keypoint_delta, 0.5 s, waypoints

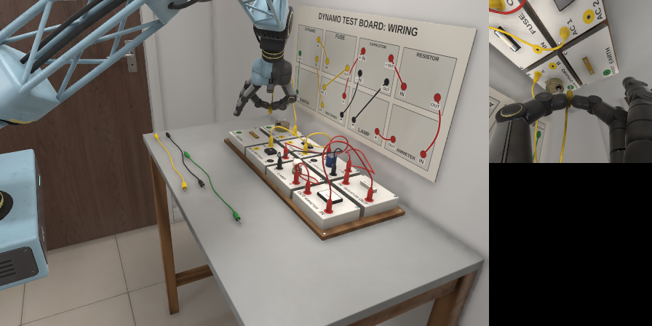R 80 366 1092, 1 93 36, -99 -4 14, 4, tips 0 -16 159, 30 97 176, 0 11 160, -30 94 177. Camera 503, 0 46 89, 100 0 0

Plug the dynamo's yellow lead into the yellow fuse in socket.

R539516444526499487538501496t500511493i500500500m500485490r500500500
